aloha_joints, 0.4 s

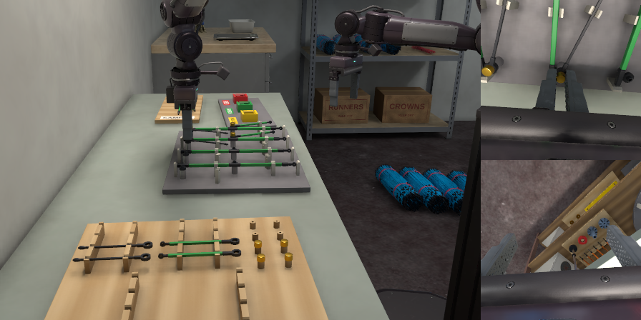R joints -17 5 -15 114 1 -97 14, 352 -148 81, 0 0 -100, 0 100 0, 110. L joints 73 44 -105 70 -60 -3 157, 517 318 57, 0 0 -100, -65 76 0, 10. Torso joints 818. Base. Camera -299 1130 412, 59 -73 -35, -78 -63 0
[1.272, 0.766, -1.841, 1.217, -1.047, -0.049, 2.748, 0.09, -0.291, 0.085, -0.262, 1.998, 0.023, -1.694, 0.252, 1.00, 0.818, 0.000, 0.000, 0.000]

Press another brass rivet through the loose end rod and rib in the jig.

[1.271, 0.766, -1.840, 1.218, -1.047, -0.049, 2.749, 0.23, -0.292, 0.085, -0.263, 1.999, 0.023, -1.694, 0.252, 1.00, 0.818, 0.000, 0.000, 0.000]
